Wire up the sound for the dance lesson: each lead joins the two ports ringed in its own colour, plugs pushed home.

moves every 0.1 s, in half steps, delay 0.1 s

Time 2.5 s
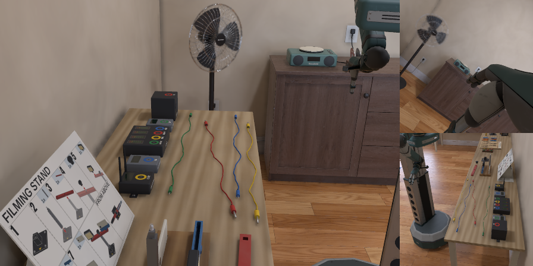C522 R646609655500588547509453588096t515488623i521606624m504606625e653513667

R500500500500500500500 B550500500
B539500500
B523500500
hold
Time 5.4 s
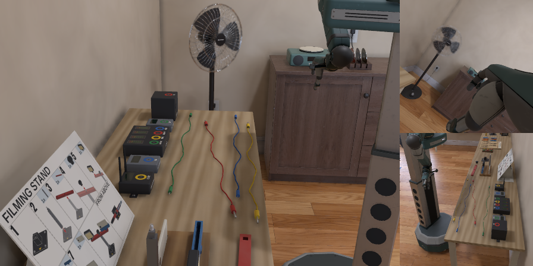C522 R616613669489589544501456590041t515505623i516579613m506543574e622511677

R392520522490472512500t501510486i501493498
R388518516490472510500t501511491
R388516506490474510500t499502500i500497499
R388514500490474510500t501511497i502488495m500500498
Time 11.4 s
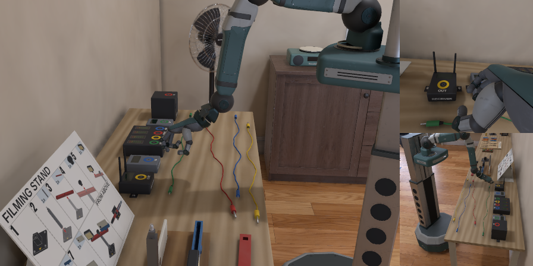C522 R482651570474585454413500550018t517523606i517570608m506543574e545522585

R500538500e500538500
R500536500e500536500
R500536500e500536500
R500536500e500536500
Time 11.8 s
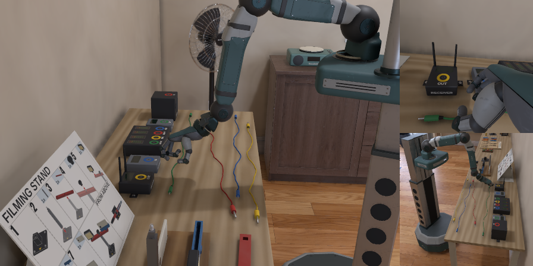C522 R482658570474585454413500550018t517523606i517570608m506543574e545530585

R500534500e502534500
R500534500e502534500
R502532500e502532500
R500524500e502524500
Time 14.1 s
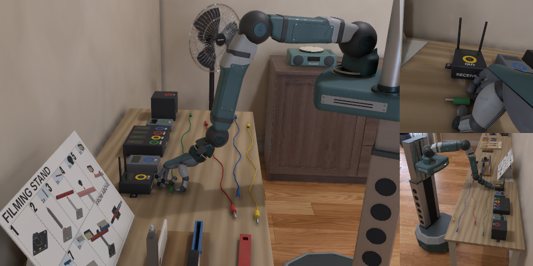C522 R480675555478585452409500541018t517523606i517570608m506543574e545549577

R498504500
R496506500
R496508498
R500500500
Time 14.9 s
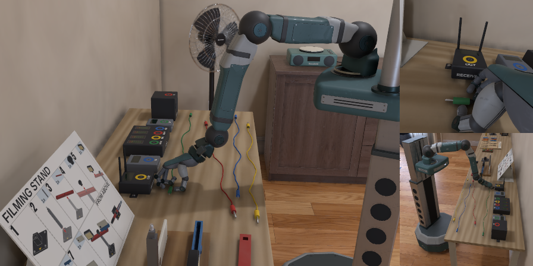C522 R479675555478585452409500541018t517524606i517570608m506543574e545549577

hold
hold
R500504502t500505500i500495500
R500506502
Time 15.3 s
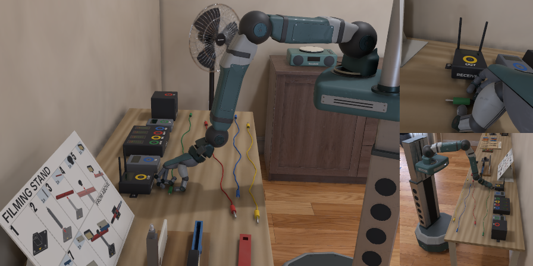C522 R479675555478585452409500541018t517524606i517570608m506543574e545549577

Ri500495500
Ri501495500
hold
Rt500502500i501495500
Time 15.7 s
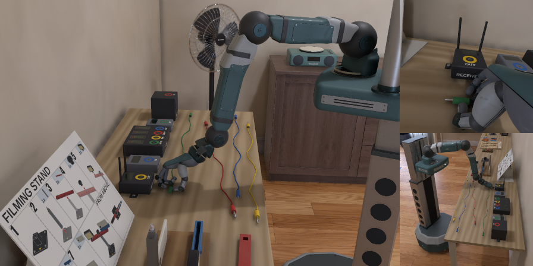C522 R479676555478585452409500541010t518528606i518563607m506543574e545549577

Rt499503500i500495500
Rt499504500
Rt499504500i500496500
R502504500t499504500i500496500
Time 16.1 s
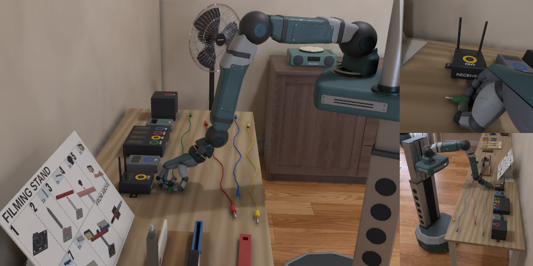C522 R479676555478585452409500541005t518531606i518559607m506543574e545549577

Rt499504500i500496500
R500502500t499500500i500499500
Rt500502498i501497498m500500498
Rt500505497i501495497m500500497
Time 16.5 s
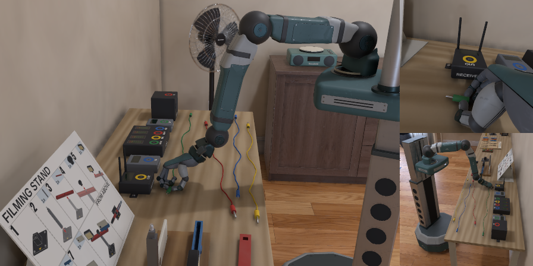C522 R480676555478585452409500541002t518533607i518557608m506543574e545549577

Rt500506497i501495497m500500497
Rt500504499i501496499m500500497
Rt499502500i500498500m500500497
Rt499502499i500497499m500500497
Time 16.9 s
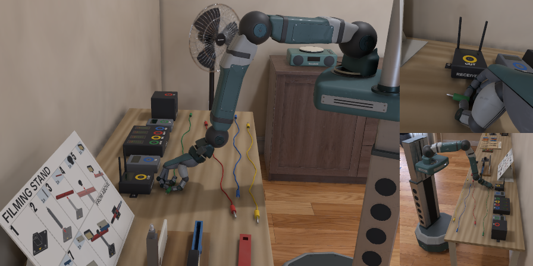C522 R480676555478585452409500541001t518534606i519556607m506543570e545549577

R500494500t500506497i501494497m500500497
R500482500t500511494i502490494m500500497
R498462506502500502500t501509495i502491495m500500497
R498446516504500502500t500507496i501493496m500500497
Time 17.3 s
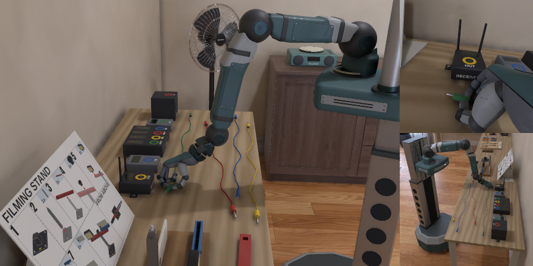C522 R480673556478585452409500541000t518534606i519556607m506544567e545548577

R497438536512496506500
R495434554520490510500m500501498
R493438568528488511500
R493444574530486511500
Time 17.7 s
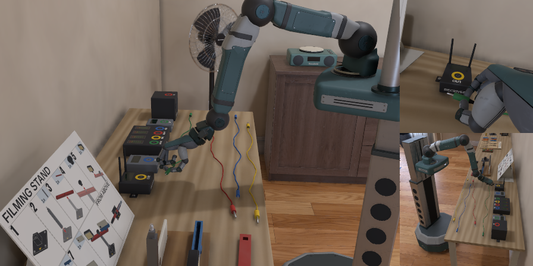C522 R479661564476588460407491537001t518534606i519556607m506544564e547536581

R491450578532488511500
R492454582532488511500
R492460586532490511500
R494466590534490509500t501509495i502491495
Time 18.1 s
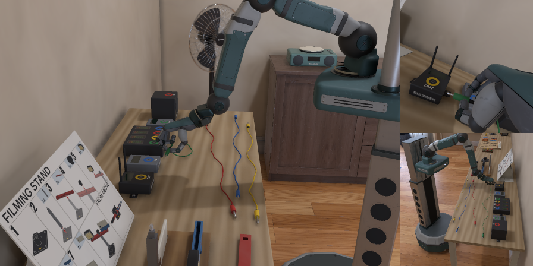C522 R477651581472593478406477524001t518534606i519556607m506545563e549527589

R496472592534490507500t500508496i501492496
R496478592536492507500t500510495i502490495
R496486594536492507500t500512494i502489494
R498490596536492505500t501514492i503487492
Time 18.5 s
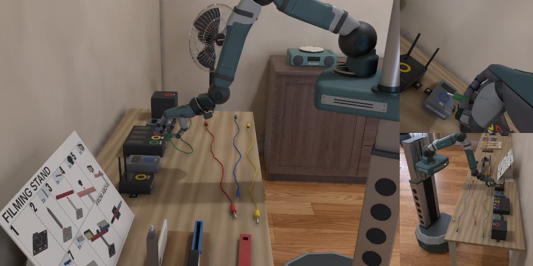C522 R476645600467594500406467511001t518534606i519555608m506545563e551523598

R498492596536494503500t501516491i501486490
R498494596536494503500m500501499
R500496596538494503500t502515491
R500498596538494501500t502517490i503484489
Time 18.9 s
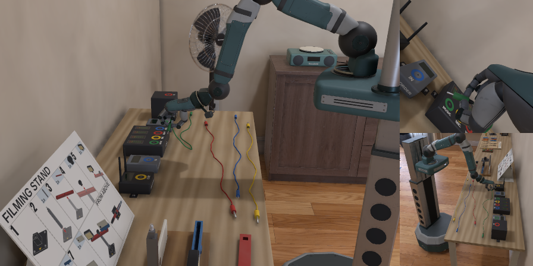C522 R476644620464591522407464498001t518535606i520556608m506545563e552523606

R500498596538494499500
R498498596538496499500i503484489
R498496596540496499500
R500498596540496497500
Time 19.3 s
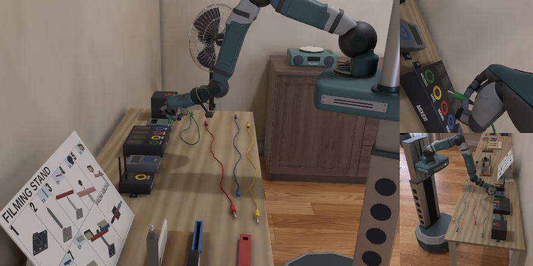C522 R475643640463582544407466484000t518535606i519555608m506546562e553526615

R500498596540496495500t501516491i503485490
R498498596540496495500t501514492i503486491
R498498596540496493500t500510494i502490493
R498500596540498493500t501510494
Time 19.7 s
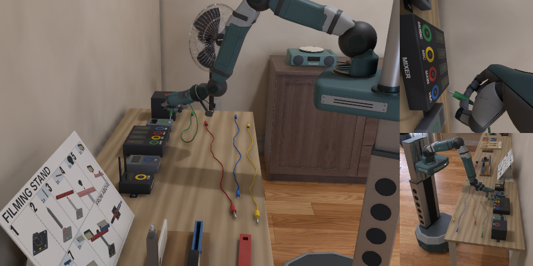C522 R475642661464567565407476473000t518535606i519555608m506546562e554530623

R494504596540498491500t500506496i501493495
R488510594540496491500
R478522584538496491500t500508496i502492495
R467532573534494491500t500510495i502490494
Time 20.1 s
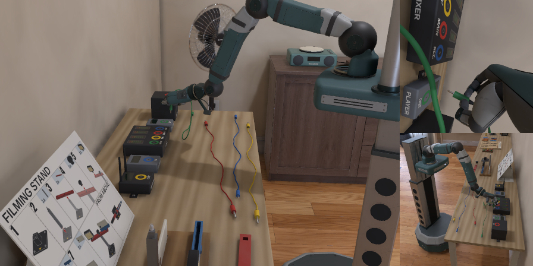C522 R473643681466549580406491466001t519535606i519556607m506546562e555537630

R465534555524496494500t501512494i503488493
R467532533514498496500t501514492i503486491
R476522514t501516491i503485490
hold
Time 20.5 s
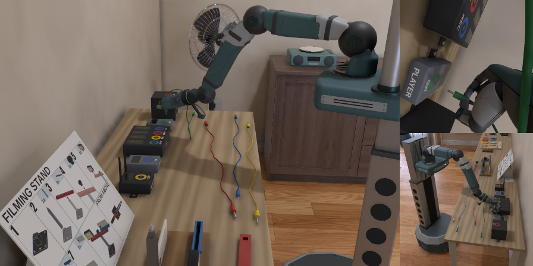C522 R467649691466538586407500463001t519535606i519555607m506545562e554551634

hold
Rt501511494i502488493
Rt500507496i501492495m500500499
R500500500500500500500t500506497i501493496
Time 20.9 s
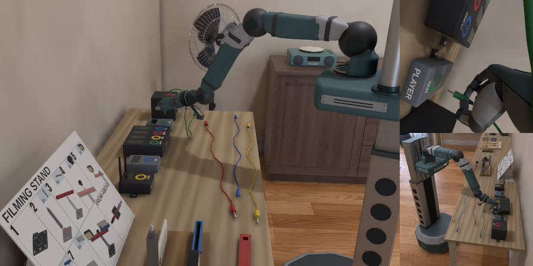C522 R466650691466538586407500463001t518535606i519555608m506546562e553553634

hold
Rm500500501
hold
hold
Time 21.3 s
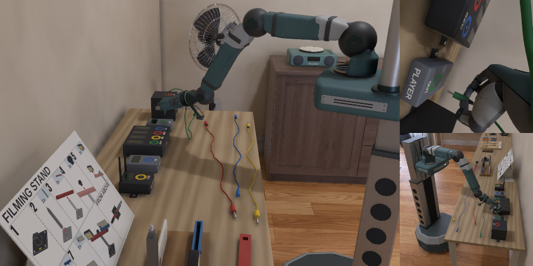C522 R466650691466538586407500463001t518535606i519555608m506545562e553553634

hold
R498508500500500502500
R496516500500500504500
R494524502500500504500
R494526502498500504500
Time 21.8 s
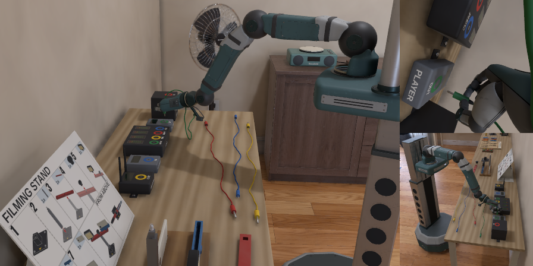C522 R465651691465537586407499463001t518535606i519555608m506546562e553555634

R498524500498500504500
R500518500
R500514500
R500512500500500500500
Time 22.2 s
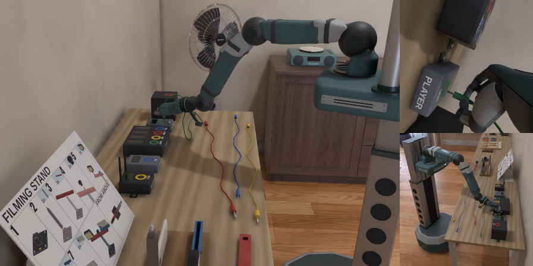C522 R465656692465537586407497464001t518535606i519555608m506546562e553561634

R500512498
R498512498t500508496i501492495
Rt501509495i502490493
R500510500t502511494i502488492
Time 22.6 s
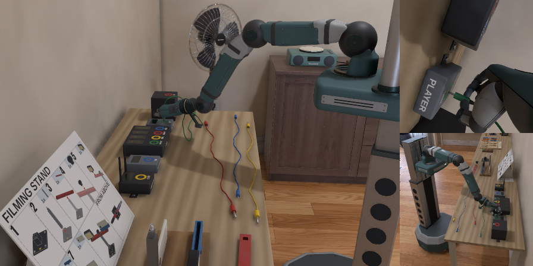C522 R464657692465537586407496464001t517535606i519556608m506546562e553563634

Rt503513494i503486491
Rt503514492i501485489
Rt504516491i502483488
Rt504514492i503486490
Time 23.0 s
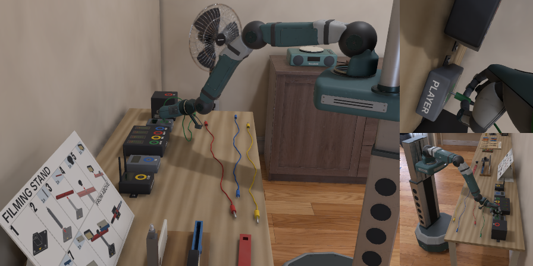C522 R464659692465537586407497464001t516535606i519555608m506546563e553564634

Rt504516491i503484489
hold
hold
R498500498t504519488i504482486
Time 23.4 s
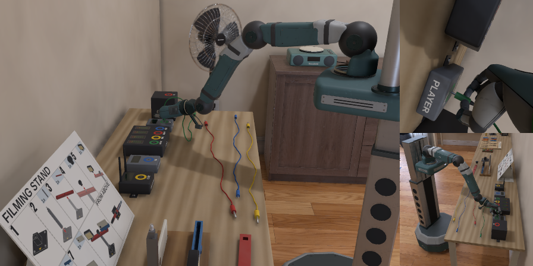C522 R465659692465537586407497464001t517535606i519555608m506546563e553564634

R500502496t503518489i503483487
R500506496496500502500t504520488i504481486
R498508498494502504500i504481485
R500512498490504506500
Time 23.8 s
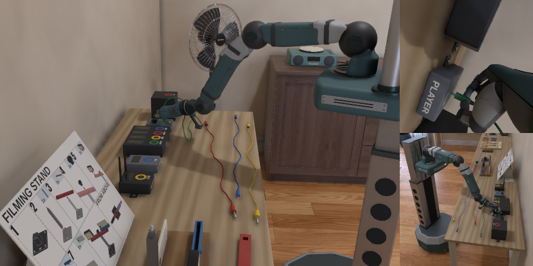C522 R465659691465538586407496464001t517535606i519555608m506546563e553564634

R500514500488504506500
R500516500486506508500
R500520498484506508500
R500524498482506508500
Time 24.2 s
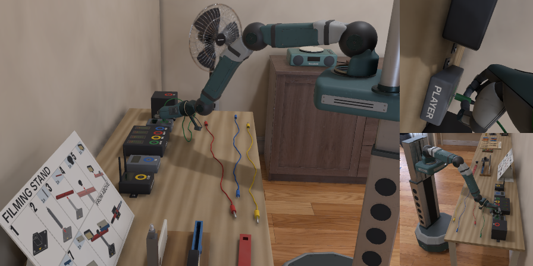C522 R465660691465542584406489467000t515535606i519555608m506546563e553565634

R502526498484506506500
R500524500490504504500
Rt507520487i504482486
hold
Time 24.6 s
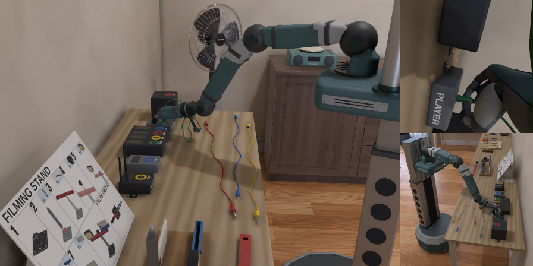C522 R465662691466548581406481471000t513535606i519555607m506546563e554567635

hold
R500512498
R500506498t506515491i503486490
R500504500t502506497i501495497
R502500500t500499500i500501500
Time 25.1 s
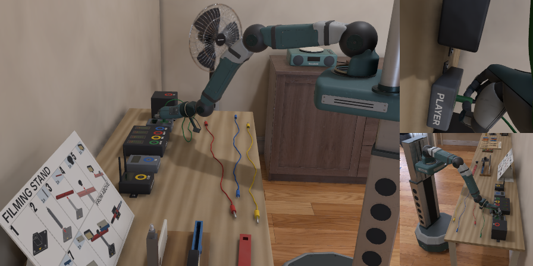C522 R465662691466548580406481472000t513535606i519555607m506546563e554566635

Rt500496501i500503500
R500498500t500495501i500505500
R506494492500500500500t502491501i498510500m500499505
R512484480500498500500t504492500i499508500m500499506
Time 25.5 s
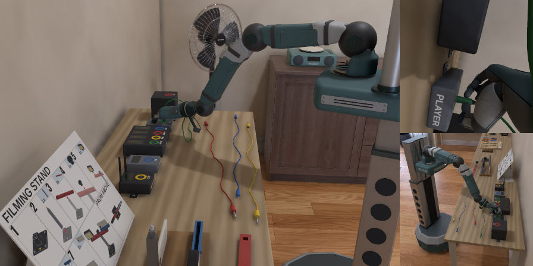C522 R465662691466549580406481471005t512532607i519558608m506546563e553566634

R517468470t504499499m500500506
R523450468498498500500i500501500m500500506
R529428469496500498500m500499505
R536414477492502494500t501499500i500502500m500499504
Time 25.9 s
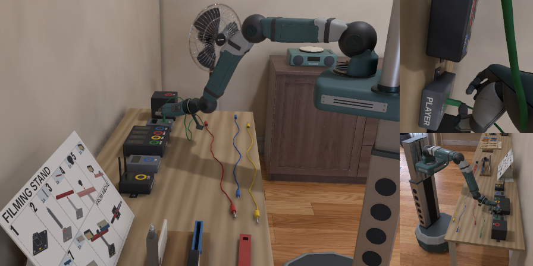C522 R468656685464549580407481470013t516527606i518566608m506545570e553556633

R542416511486508492500
R549432549480516488500
R548458581478520488500i499500500
R544480595478524488500
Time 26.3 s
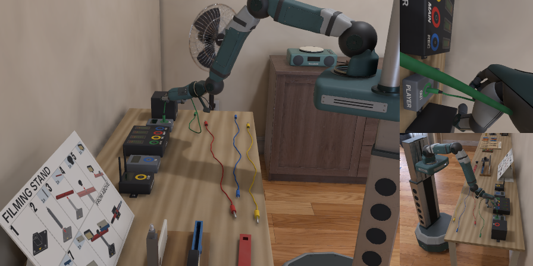C522 R477640686471558576404483476014t517526606i518568608m506544574e557535634

R542496603478524488500
R540502605478524488500
R540514605478524490500
R538526601478524490500
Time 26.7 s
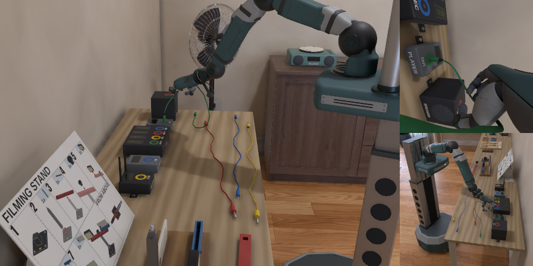C522 R486639706488571569401489495014t517526606i517567608m506544574e564532641

R534542595478524492500
R532554585478522492500
R527566572478520492500
R521570560482516494500
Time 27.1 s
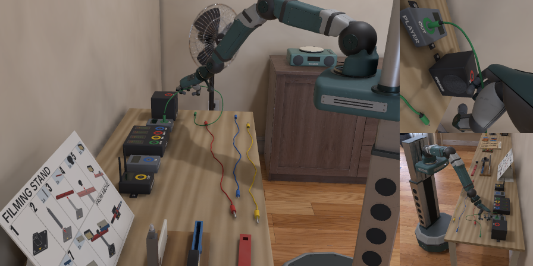C522 R494647725504582557401495513014t517526606i517567608m506544574e567542650

R517564544490512496500
R513550530496506498500
R506528516
R502510504
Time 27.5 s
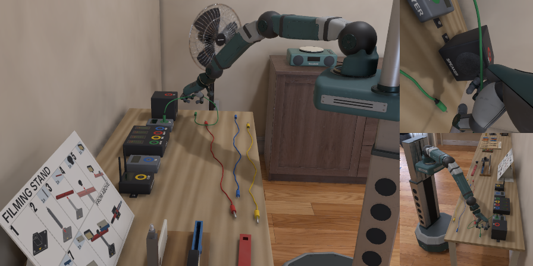C522 R498660734511587549402500522014t517526606i517567608m506544574e569559655

hold
hold
R502514502
R506528504500502500500
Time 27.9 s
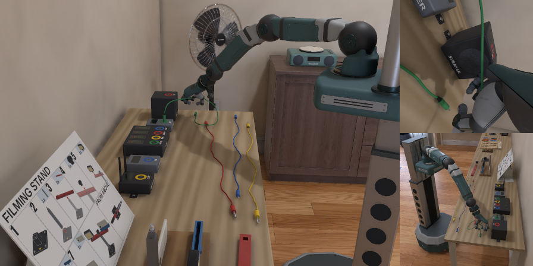C522 R498661735511586549402500522014t517526606i517567608m506544574e569560655

R508540504
R508542504500502500500
R506542504
R504536504
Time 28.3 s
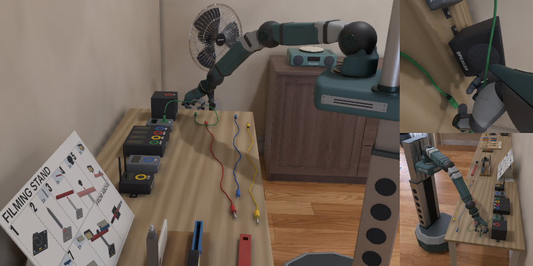C522 R500669735512587549403500523014t517526606i517567608m506544574e570568655

R502528502
R502520500
hold
R500502500
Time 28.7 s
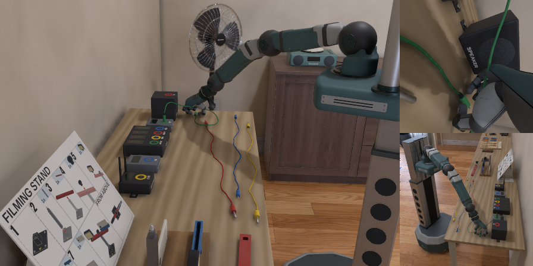C522 R500675736512587549403500523014t517526606i517567608m506544574e571575655

R500502500t500505500i500495500
hold
hold
Ri500495500
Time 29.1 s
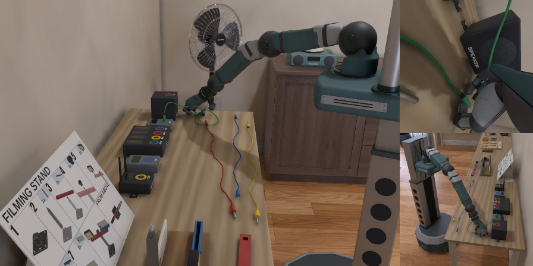C522 R500675736512586549403500523009t517529606i518564608m506544574e571575655

Rt500502500
Ri500495500
Rt500503500i500495500
Rt500503500
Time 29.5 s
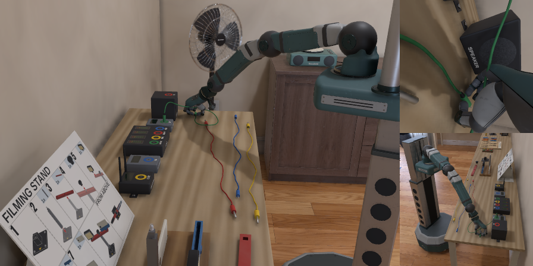C522 R500675736512586549403500523004t517532606i518560607m506544574e571575655

Rt500501500i500500501
Rt501502499i501498499
Rt501504498i501495498m500500497
Rt501506497i501493497
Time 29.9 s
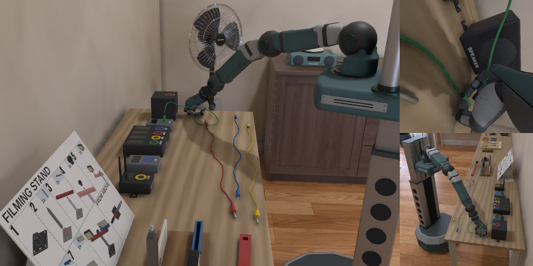C522 R500675736512586549403500523002t517534607i518558608m506544574e571575655

Rm500500497
Rm500500497
Rt500506497i501493497m500500497
Rm500500497
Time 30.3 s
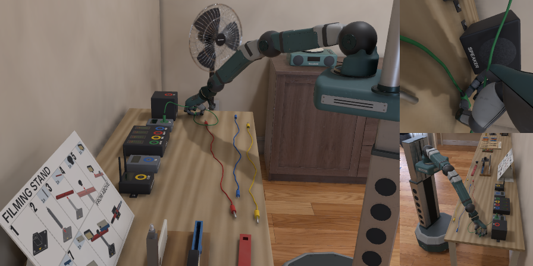C522 R500675736512586549403500523001t518534606i518557608m506544569e571575655

Rm500500497
hold
Rm500500497
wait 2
Rm500501498
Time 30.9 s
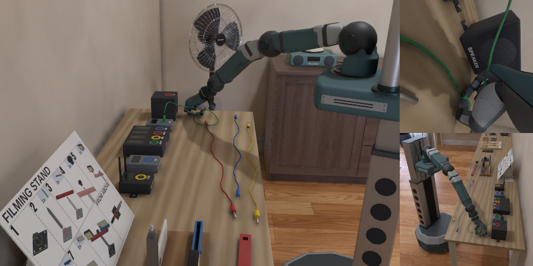C522 R500675736512586549403500523001t518534606i518557608m507544564e571575655

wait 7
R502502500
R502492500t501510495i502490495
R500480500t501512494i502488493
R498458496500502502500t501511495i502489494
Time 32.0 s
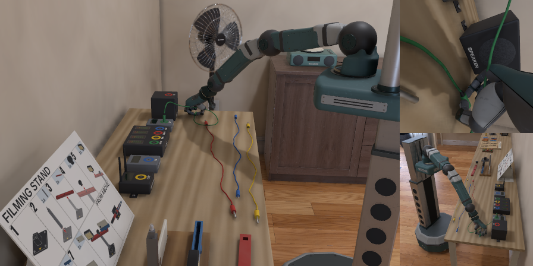C522 R500674736512586549403500523001t518534606i519557608m507545563e571574655

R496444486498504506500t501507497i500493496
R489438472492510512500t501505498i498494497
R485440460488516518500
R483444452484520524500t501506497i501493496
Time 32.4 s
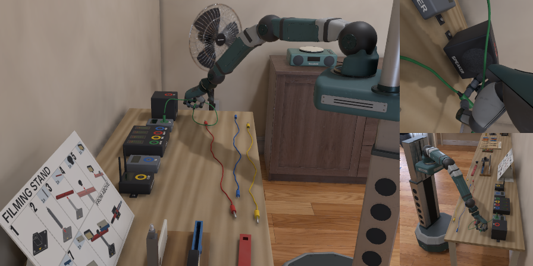C522 R499663732509589546404495528001t517535606i519556608m507545563e569561655

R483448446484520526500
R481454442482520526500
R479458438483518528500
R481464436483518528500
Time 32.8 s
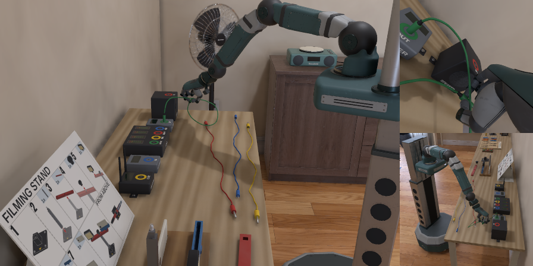C522 R494653720497594535412481543001t517535606i519556608m507545563e567546651

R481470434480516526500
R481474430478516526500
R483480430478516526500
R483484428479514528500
